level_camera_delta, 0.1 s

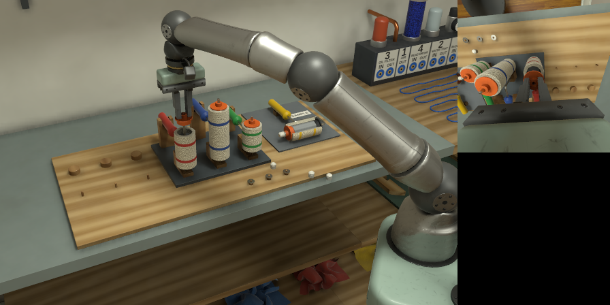R -126 610 1150, -1 100 0, -91 -1 -42, 17. Base. Camera 825, -1 54 84, 100 1 0

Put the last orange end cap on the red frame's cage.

R500505500500500500493 B500500500
